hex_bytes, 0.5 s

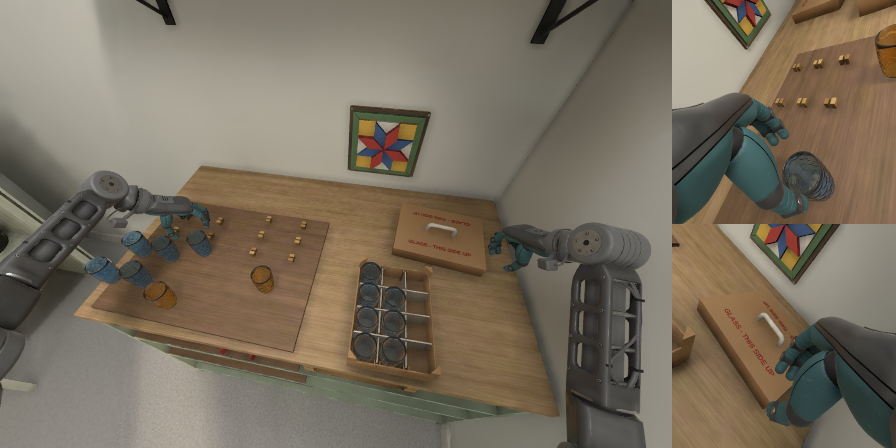R 413 538 341, 0 100 0, -17 0 99, 34, tips 15 22 124, 23 71 125, 6 71 125, -10 41 67. L -431 585 472, 0 100 0, -83 0 -56, 70, tips 15 -4 124, 24 -89 125, 7 -89 125, -10 -40 66. Base. Camera 1573, 0 76 64, 100 0 0

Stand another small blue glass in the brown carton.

800800800800800800A528008008008008008008008008008008008008178109A27F87FA8027988017AE800800866800800866801800800800800800800
